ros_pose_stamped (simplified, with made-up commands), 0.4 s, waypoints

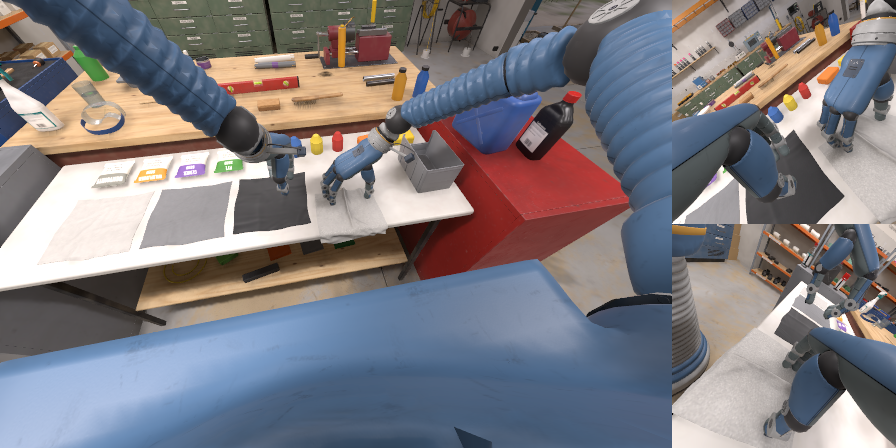R 669 -185 826, 0 0 -100, -1 100 0, 118, tips 28 7 200, 37 148 201, 7 156 200, -22 152 194. L 658 44 954, 2 0 -100, -99 17 -2, 45, tips 27 -39 198, 37 -111 200, 7 -111 200, -22 -112 193. Camera 93 -16 1473, 57 -11 -81, -19 -98 0
right_pose: {position: {x: 0.6690, y: -0.1852, z: 0.8262}, orientation: {x: 0.003, y: -1.000, z: -0.002, w: 0.002}}
right_gripper: {position: 0.1184}
right_thumb: {thumb_x: 0.0277, thumb_y: 0.0073, thumb_z: 0.1997}
right_index: {index_x: 0.0368, index_y: 0.1477, index_z: 0.2009}
right_middle: {middle_x: 0.0072, middle_y: 0.1556, middle_z: 0.1998}
right_ring: {ring_x: -0.0220, ring_y: 0.1525, ring_z: 0.1941}
left_pose: {position: {x: 0.6583, y: 0.0439, z: 0.9539}, orientation: {x: -0.644, y: 0.765, z: -0.007, w: 0.004}}
left_gripper: {position: 0.0455}
left_thumb: {thumb_x: 0.0266, thumb_y: -0.0393, thumb_z: 0.1980}
left_index: {index_x: 0.0369, index_y: -0.1106, index_z: 0.1998}
left_middle: {middle_x: 0.0069, middle_y: -0.1107, middle_z: 0.1997}
left_ring: {ring_x: -0.0218, ring_y: -0.1117, ring_z: 0.1934}

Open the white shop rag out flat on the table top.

right_pose: {position: {x: 0.7260, y: -0.1842, z: 0.8238}, orientation: {x: 0.001, y: -1.000, z: -0.003, w: -0.002}}
right_gripper: {position: 0.1235}
right_thumb: {thumb_x: 0.0266, thumb_y: 0.0026, thumb_z: 0.1983}
right_index: {index_x: 0.0369, index_y: 0.1498, index_z: 0.1998}
right_middle: {middle_x: 0.0070, middle_y: 0.1551, middle_z: 0.2001}
right_ring: {ring_x: -0.0220, ring_y: 0.1483, ring_z: 0.1940}
left_pose: {position: {x: 0.6584, y: 0.0440, z: 0.9536}, orientation: {x: -0.644, y: 0.765, z: -0.006, w: 0.004}}
left_gripper: {position: 0.0451}
left_thumb: {thumb_x: 0.0267, thumb_y: -0.0396, thumb_z: 0.1975}
left_index: {index_x: 0.0369, index_y: -0.1103, index_z: 0.1992}
left_middle: {middle_x: 0.0069, middle_y: -0.1110, middle_z: 0.1991}
left_ring: {ring_x: -0.0219, ring_y: -0.1116, ring_z: 0.1935}
